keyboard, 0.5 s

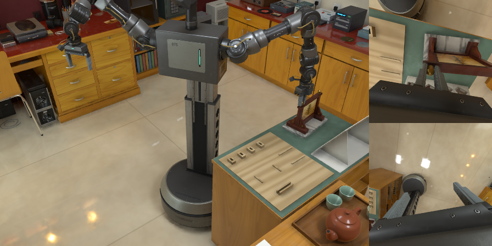R -562 788 1592, 0 100 0, -92 0 39, 110. L 654 1122 1695, 0 100 0, 82 0 58, 18. Base. Camera 1332, -2 59 81, 100 3 0

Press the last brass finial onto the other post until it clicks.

L> d1 r6 x18
